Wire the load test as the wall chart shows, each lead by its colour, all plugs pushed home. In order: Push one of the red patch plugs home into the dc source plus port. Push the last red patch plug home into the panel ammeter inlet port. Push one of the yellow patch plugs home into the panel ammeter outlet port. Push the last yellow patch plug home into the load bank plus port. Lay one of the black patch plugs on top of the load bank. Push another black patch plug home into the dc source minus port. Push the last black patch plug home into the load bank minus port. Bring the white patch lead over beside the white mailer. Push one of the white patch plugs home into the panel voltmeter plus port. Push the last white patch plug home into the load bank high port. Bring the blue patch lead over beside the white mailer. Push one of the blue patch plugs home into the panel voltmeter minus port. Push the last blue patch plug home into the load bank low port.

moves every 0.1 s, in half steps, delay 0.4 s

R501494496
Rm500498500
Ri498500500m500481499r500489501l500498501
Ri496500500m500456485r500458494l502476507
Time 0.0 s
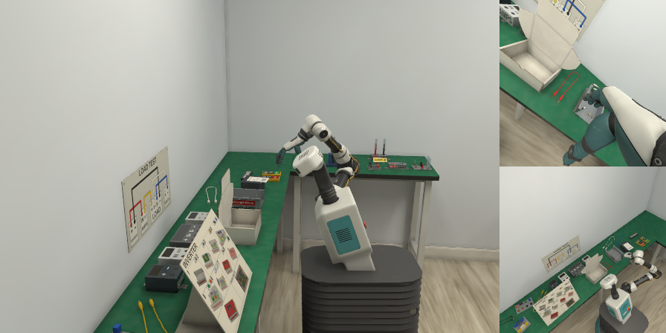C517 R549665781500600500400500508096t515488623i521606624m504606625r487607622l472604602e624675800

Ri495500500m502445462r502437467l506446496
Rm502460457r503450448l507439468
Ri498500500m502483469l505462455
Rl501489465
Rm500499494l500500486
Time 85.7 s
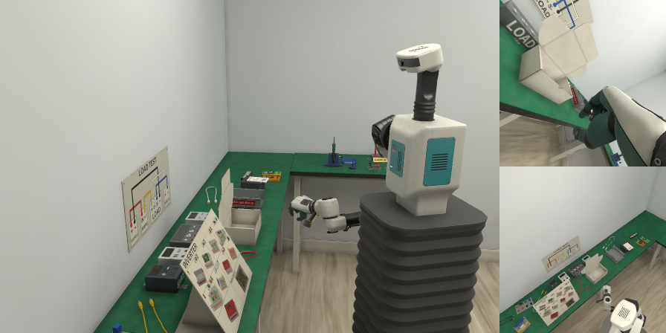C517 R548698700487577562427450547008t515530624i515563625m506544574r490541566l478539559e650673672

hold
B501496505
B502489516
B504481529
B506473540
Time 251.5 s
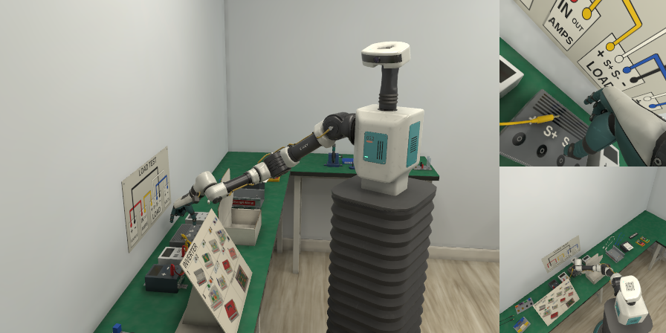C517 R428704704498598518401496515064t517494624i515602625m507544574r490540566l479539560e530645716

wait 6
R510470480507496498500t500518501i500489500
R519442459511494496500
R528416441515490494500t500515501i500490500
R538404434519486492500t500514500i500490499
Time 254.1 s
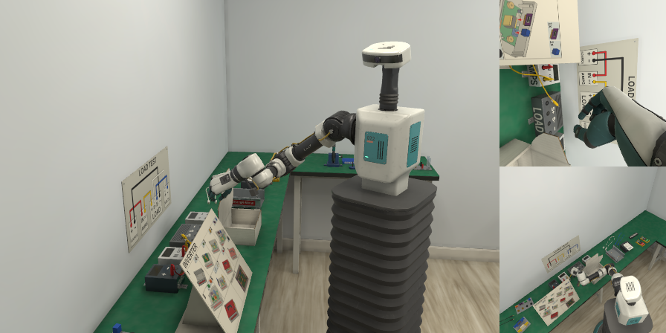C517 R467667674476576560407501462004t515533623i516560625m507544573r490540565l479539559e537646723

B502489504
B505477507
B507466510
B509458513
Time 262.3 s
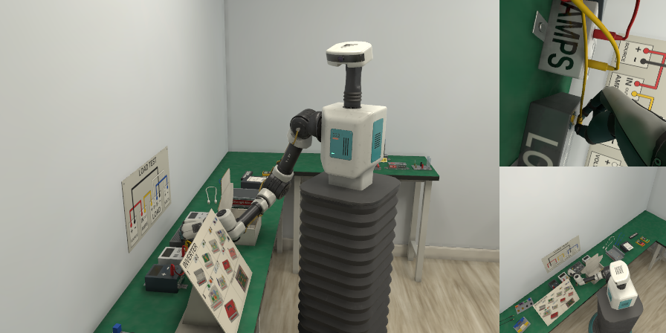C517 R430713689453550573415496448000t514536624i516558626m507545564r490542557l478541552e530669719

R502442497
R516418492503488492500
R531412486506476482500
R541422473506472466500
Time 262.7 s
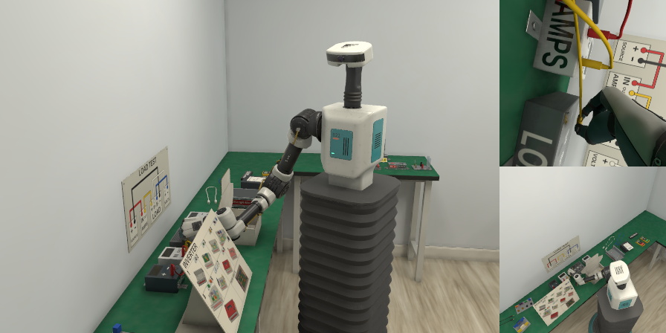C517 R430712689453550573415496448000t514536624i516558626m507545563r490542556l478542551e529669720

R543444460500474454500t502510497i502489497
R541462453494480445500t501512496i502487496
R535474454492484441500t502514496i503486495
R529482456491490440500t502516495i503484494
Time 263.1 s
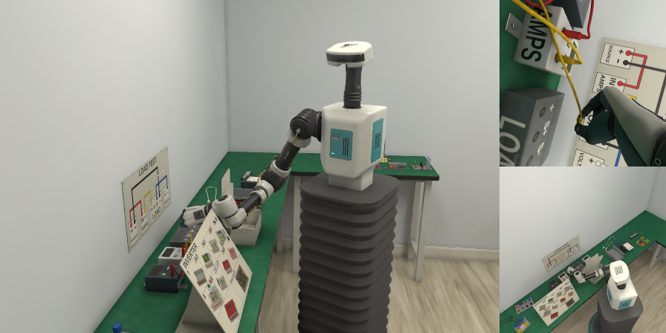C517 R433698688450551570419501441000t514536624i516558626m507545563r490542556l478542551e526663730

R519488462489492439500t502517494i503483493m500500499
R502490471486496439500t502518494i502482493
R487492485484498442500
R473498499479502446500t502518493
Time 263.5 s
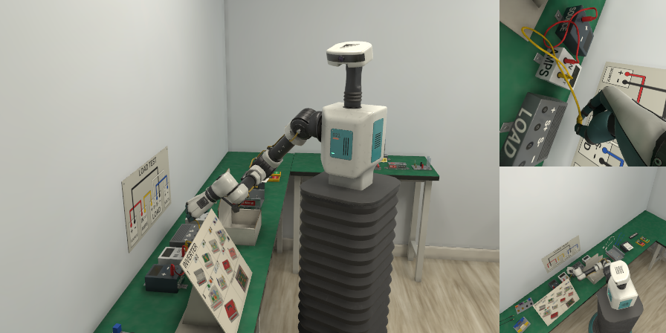C517 R441690679461569561435526428000t514537624i516558626m507545563r490542556l478542551e514651736

R467500510473504449500
R465508519465506453500
R466516527457508457500
R472524534452512463500
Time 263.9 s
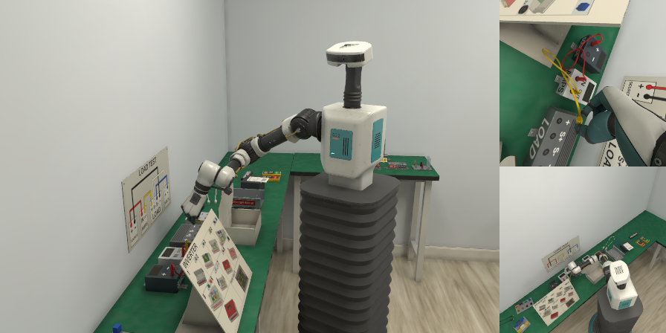C517 R444689674490584553453543423000t514537624i516558626m507545563r490542556l478542551e498634737

R476530537449514468500
R484532541448516475500t503515495i503484494
R488532541447518480500t503517494i503482493
R492524540455516486500
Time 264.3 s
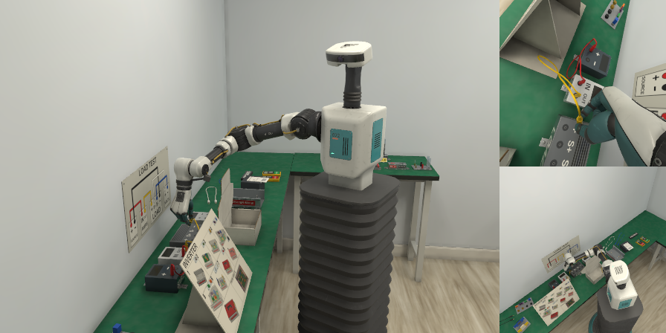C517 R438692677521592533465539415000t514537624i516558626m507545562r490542556l478542551e491619736

R497518533465514490500
R500508520478508496500i503483493
R502502507t501511497i502488496r500501499l500500499
Rt501508498i501491497
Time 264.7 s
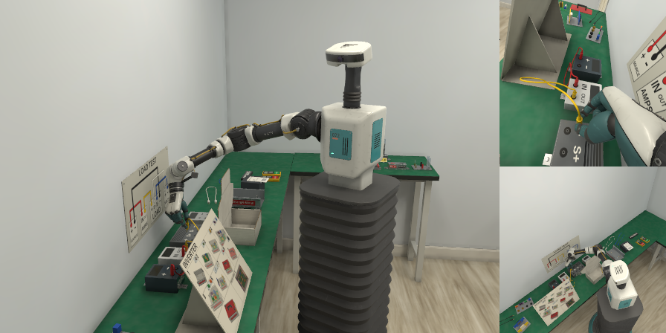C517 R434698683539592502462518409000t514537624i516558626m507545562r490542556l478542551e491621736

Rm500500501l501500500
Rr500500501
hold
hold
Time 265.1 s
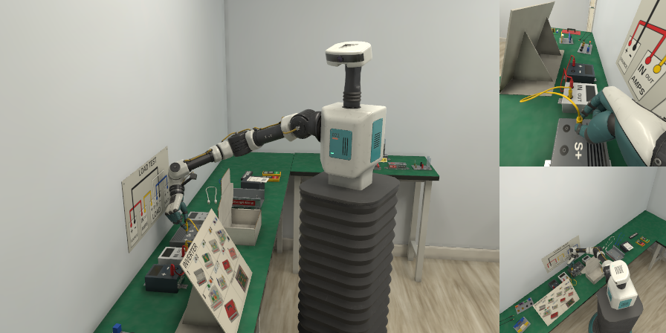C517 R432702688543587478455500411000t514537624i516558626m507545562r490543556l478542551e492626734

R506494499
R508494499
hold
hold
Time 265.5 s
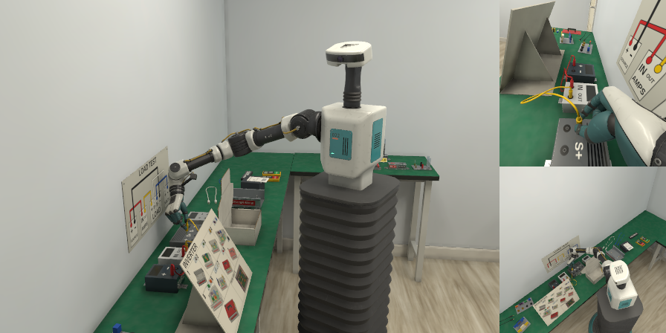C517 R433702688544587478455500411001t514536625i516558626m507545563r490543556l478542551e492626734

hold
hold
hold
hold
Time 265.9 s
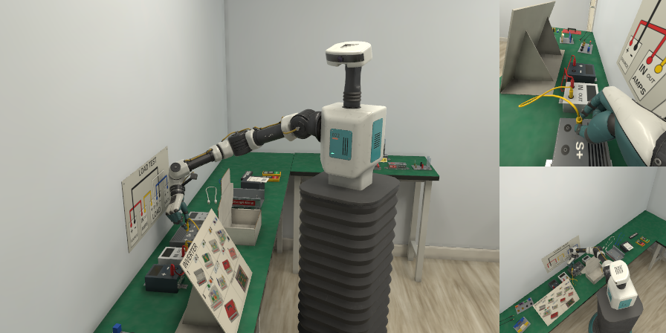C517 R433702688543587478455500411001t514536625i516558626m507545563r490543556l479542551e492625734

hold
hold
hold
hold
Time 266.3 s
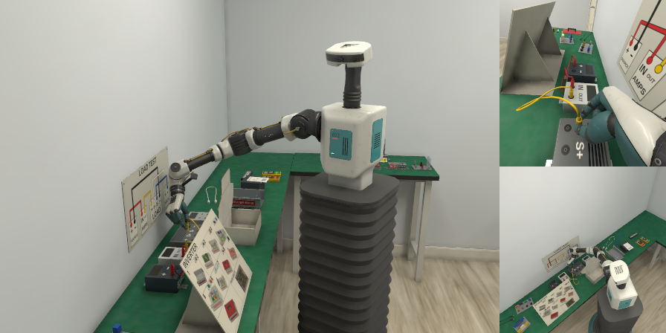C517 R433702688544587478455500411001t514536625i516558626m507545563r490543556l479542551e492625734

R508498496498500496500
R515500494496500495500
R519502492498500493500
R519504492498500493500
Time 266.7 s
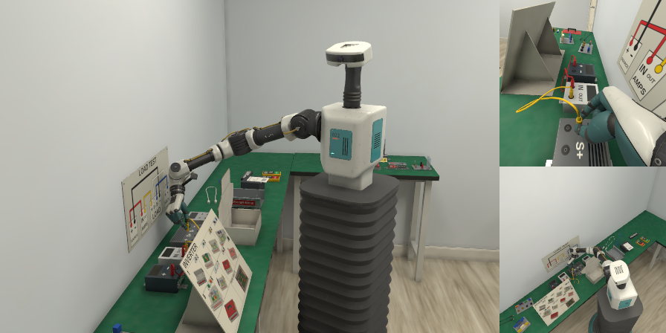C517 R433702688544587478455500411001t514536625i516558626m507545563r490543556l479542551e492625734

R519508489498500493500
R517510491496500495500
R516512492496500495500
R512510494
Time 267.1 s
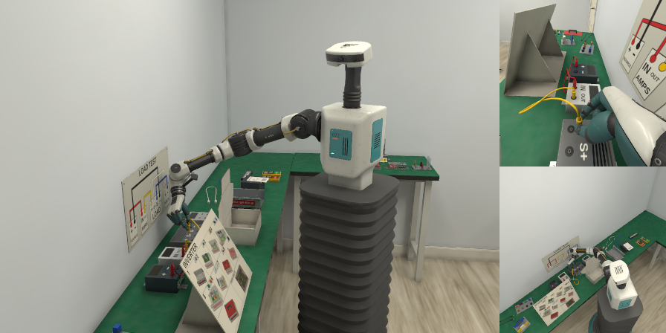C517 R435702687546586477455500411001t514536625i516558626m507545563r490543556l479542551e492626734

R508506496
hold
hold
hold
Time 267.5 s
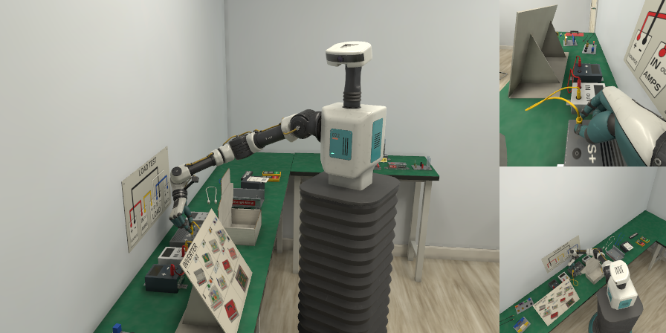C517 R438704686550583475455500411001t514536625i516558626m507545563r490543556l479542551e493630733

hold
hold
hold
Rt501510497i501492498
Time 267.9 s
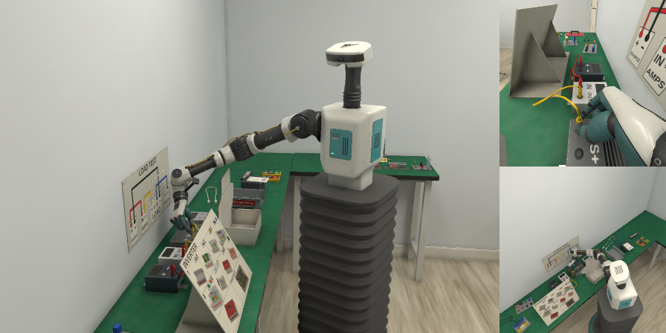C517 R439706685551582475455500411001t514536625i516558626m507545563r490543556l479542551e493631732

hold
hold
hold
hold
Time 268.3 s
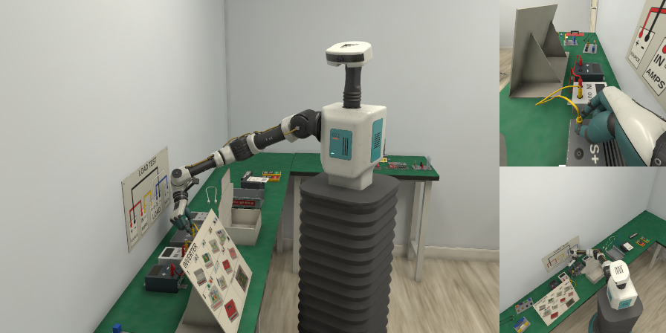C517 R439706685551582475455500411001t514536625i516558626m507545563r490543556l479542551e493631732

hold
hold
hold
Ri502490497
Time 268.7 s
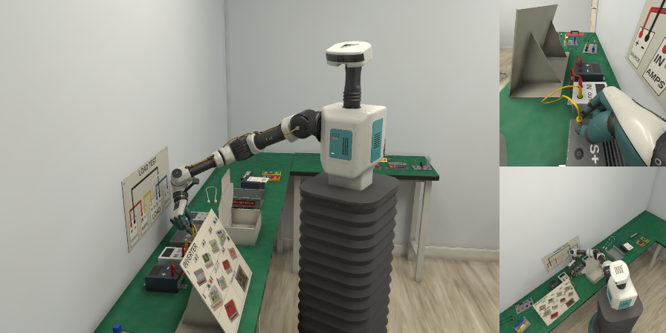C517 R439706685551582475455500411000t514537625i516559626m507545563r490543556l479542551e493631732

R503496500
R504498501
R504500501
R504502498
R504502498
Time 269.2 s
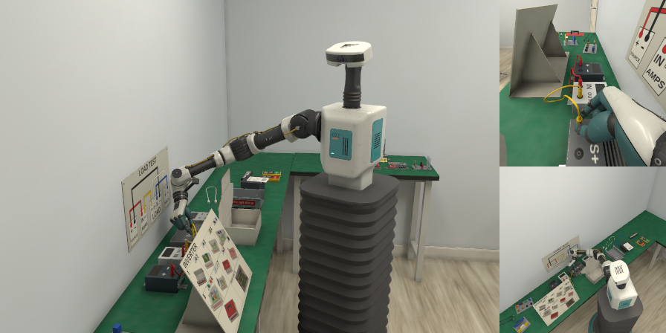C517 R439706685551582475455500411000t514537625i516559626m507545563r490543556l479542551e493631732

R504500498
R504500498
R504500498
R503502500
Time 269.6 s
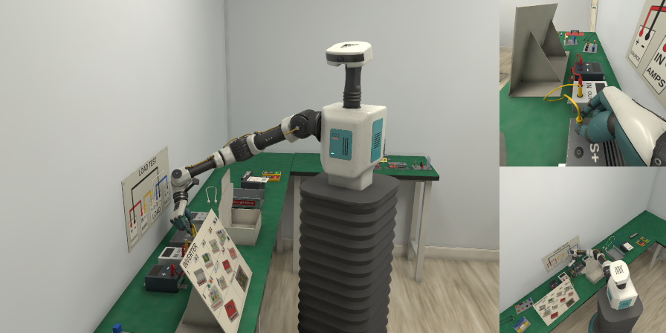C517 R439707686551582475455500411000t514537625i516559626m507545563r490543556l479542551e493631732

R503502500
R504502498
R504502498t502510496i501489496r500500499
R504496498t502512496i502487495m500500499
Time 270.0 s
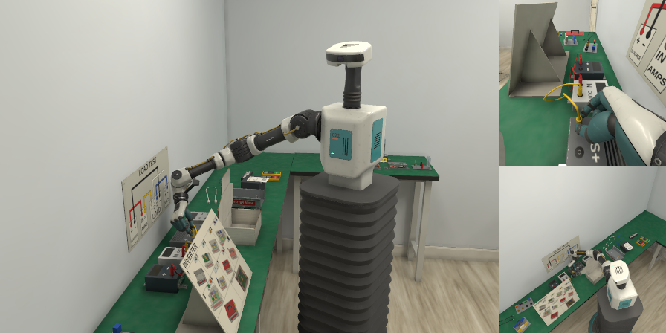C517 R439708686551582475455500411000t514537625i516559626m507545563r490543556l479542551e493632731

Rt502513495i502487495
hold
hold
Rt502513496
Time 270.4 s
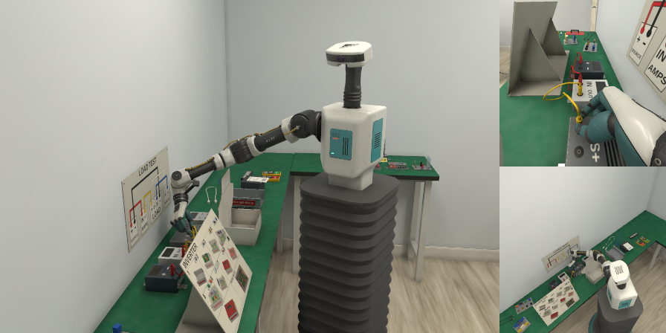C517 R439709686551582475455500411000t514537624i516558626m507545563r490543556l479542551e493633730

hold
R503494500t502509497i501491497
R503496500
R503498500
R504500498
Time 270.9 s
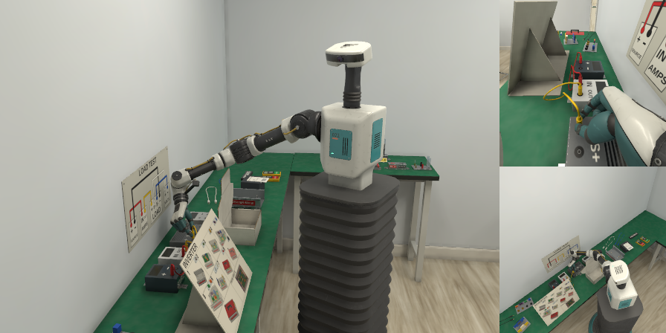C517 R439709686551582475455500411000t514537624i516558626m507545563r490543556l479542551e494633731

R504502498
R504504498t501510497i501490497
R504504498t501512496i502488496
Rt501514495i502486495
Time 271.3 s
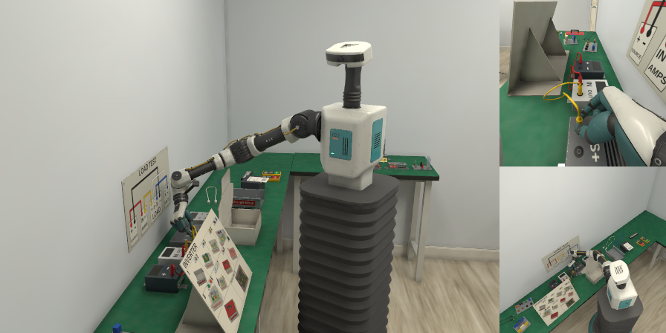C517 R439709686551582475455500411000t514537624i516558626m507545563r490543556l479542551e493633730

Rt502516495i503484494
Rt502518494i503483493
Rt502519493i503481492
hold
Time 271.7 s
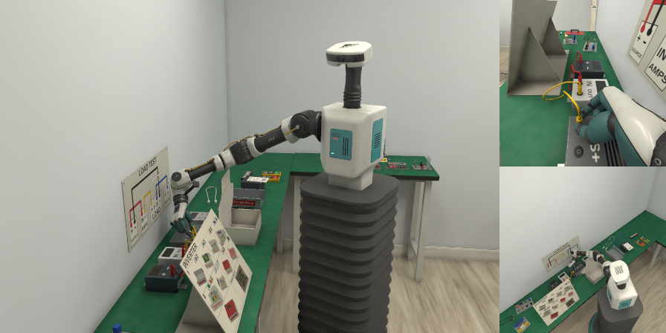C517 R439710686551582475455500411000t515537624i516558626m507545563r490543556l479542551e493634729

Ri503481493
hold
R504500498
R504502498501500498500
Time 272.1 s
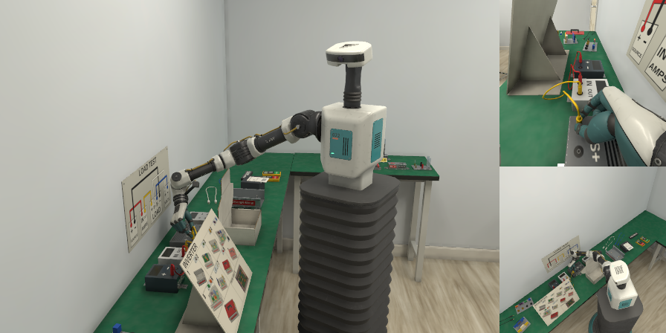C517 R439710686551582475455500411000t515537624i516558626m507545562r490543556l479542551e493635729

R504504498
R504506498
hold
hold
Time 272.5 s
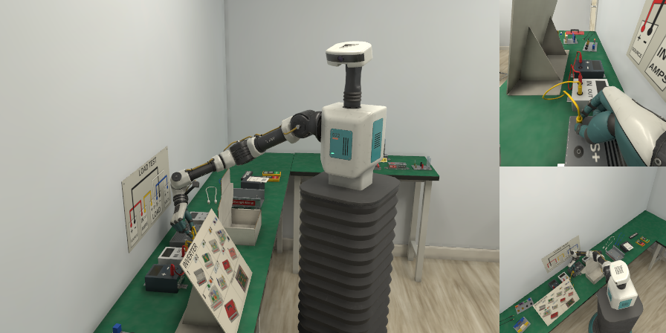C517 R439710686551582475455500411000t514537624i516558626m507545562r490543556l479542551e493635729

R506504499
hold
hold
R504506498
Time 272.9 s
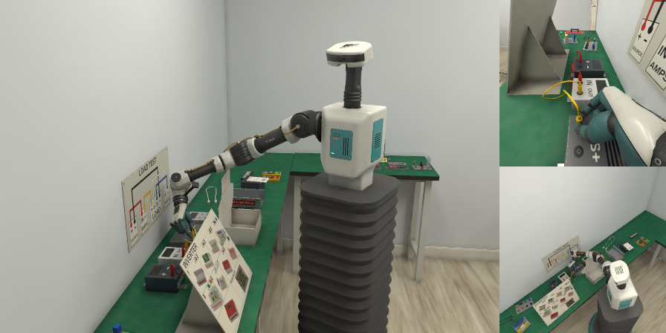C517 R439710685551582475455501411000t515537624i516558626m507545562r490543556l479542551e493636728

hold
R506506499
R506506499
hold
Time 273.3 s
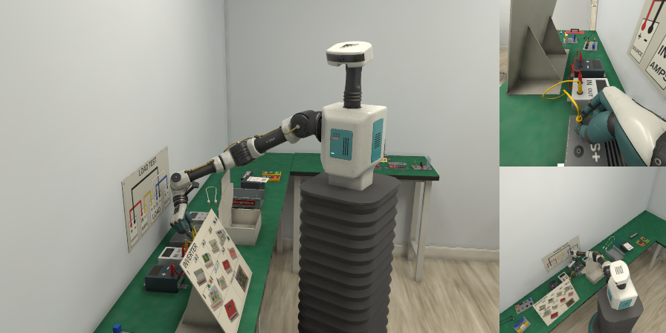C517 R439711686551582475455501411000t515537624i516558626m507545562r490543556l479542551e493636728

Rt500519493
hold
hold
R504498498
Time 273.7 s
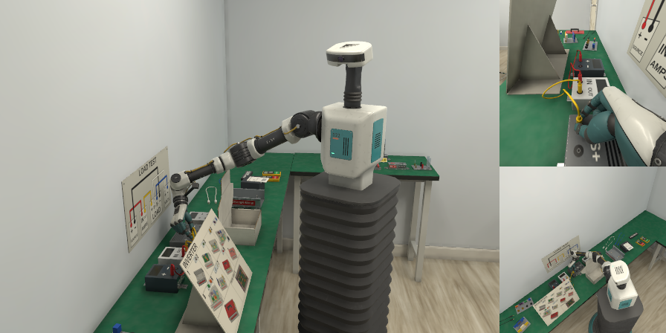C517 R439711686551582475455501411000t515537624i516558626m507545562r490543556l479542551e493636727

R504494498t501514495i503486495
R504492498t500505499i501495499
Rt501499500i500501500
R502494497t501497500i499503500
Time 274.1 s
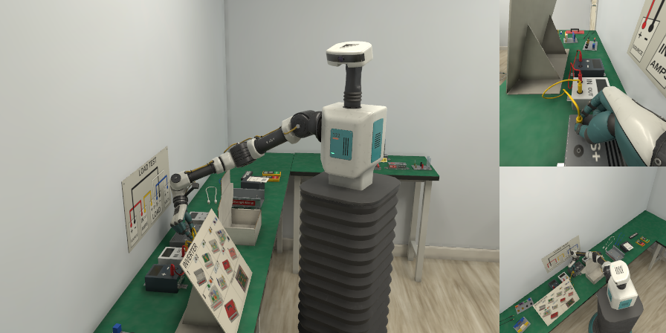C517 R439711686551582475455501411000t514537624i516558626m507545562r490543556l479542551e493636727

Rt501495499i499505499
Rt501494499i499505499m500499505r500498504l500498504
Rt500496500m500499504r500499504l500499503
Ri500501500m499499507r500498507l501498505
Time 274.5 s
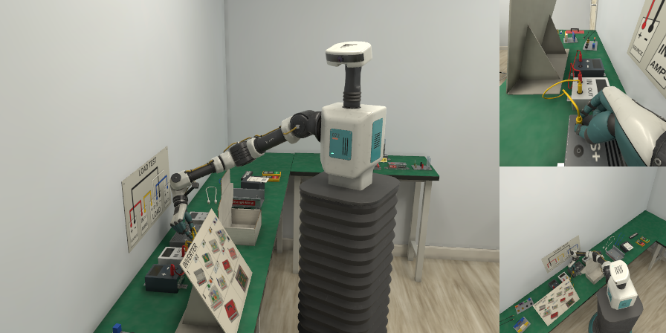C517 R439711686551582475455501411002t514535625i516559626m507545562r490543556l479542551e493636728

Rm499500504l500500503
Rt500501500m499501504r500499505l500500503
Rm500500502r500500502l500500502
Rm500500502r500500502
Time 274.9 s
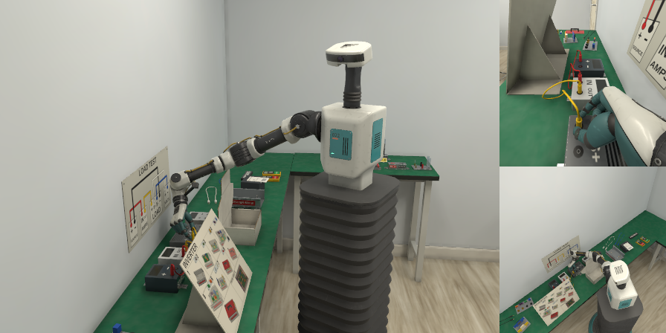C517 R438711685551582475455501411010t515529624i515564625m507544566r490542560l478541554e493636728

Rm500500502l500500501
Rm500500502l500500501
R498488503m500500502
R485474506
R478458503m500500501l501499501
R483446489502502501500
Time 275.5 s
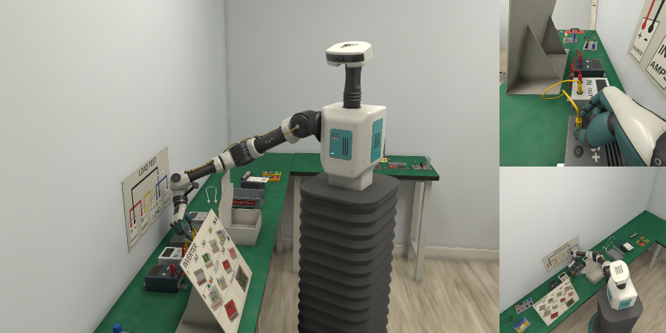C517 R438711685551582475455501411009t515530624i515564625m506544571r490540565l478540558e493636728

R495444481
R504450478
R509466482
R506482489
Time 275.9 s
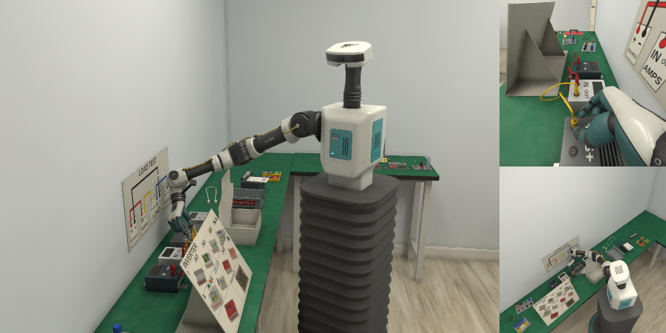C517 R435707686551582475455501411009t515530624i515564625m506544574r490540566l479540559e492634726

hold
hold
R504496498
hold
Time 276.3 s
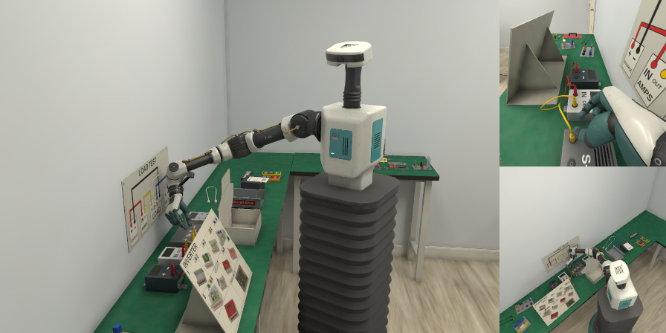C517 R435698683551583475454501411009t515530624i515564625m506544574r490540566l479539560e491627732

Rt500496501i499506501
Rt500483503i499520503
Rt500469501i499532500
Rt500465498i500533497
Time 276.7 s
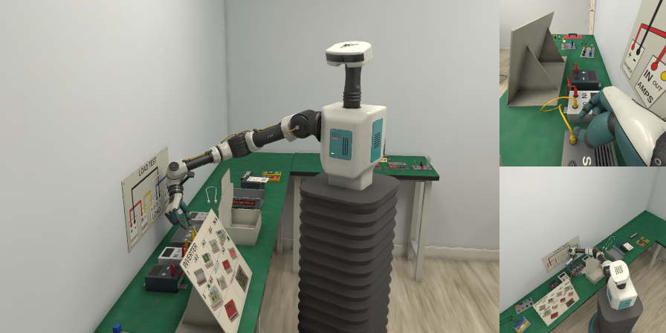C517 R434698682551582475454501411009t515530624i515564625m506544574r490540566l479539560e491627732

Rt501474496i501522495
Ri501510497
hold
Ri500501500
